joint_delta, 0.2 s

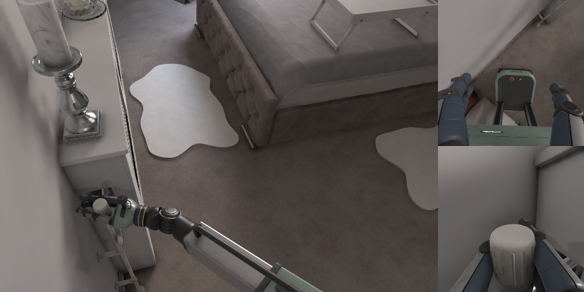R joints 12 73 212 -64 37 149, 869 -216 773, 94 35 1, 35 -94 0, 10, tips 0 -11 155, 12 21 158, -12 11 155. L joints -13 116 65 0 -115 103, 479 73 927, 1 0 -100, 0 -100 0, 126, tips 0 75 145, 12 -74 147, -12 -74 147. Torso joints 452. Camera 347 34 1612, 28 -59 -76, -88 -47 5

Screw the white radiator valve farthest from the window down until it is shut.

R535510531368661604490t500566459i500459488m500459482
